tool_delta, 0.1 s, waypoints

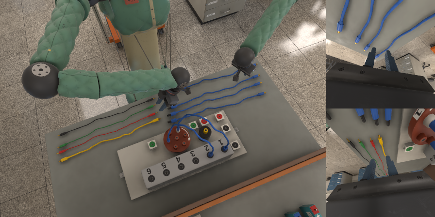R -69 951 465, -45 87 -18, 37 -1 -93, 31. L 373 1001 682, 26 93 27, -71 0 70, 27. Base. Camera 1952, -5 90 43, 100 6 0

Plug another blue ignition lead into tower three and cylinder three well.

R560483502500486500500 L460471520510481518500 B500499500
